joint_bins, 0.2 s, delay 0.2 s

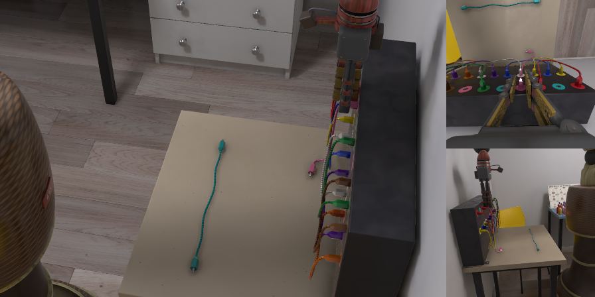R joints -11 40 22 62 0 56 18, 755 144 1025, 2 0 -100, 12 99 0, 20. Torso joints 324. Camera 603 -798 1878, -5 68 -73, 100 7 -1

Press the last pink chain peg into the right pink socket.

123 108 138 150 127 117 160 39 128
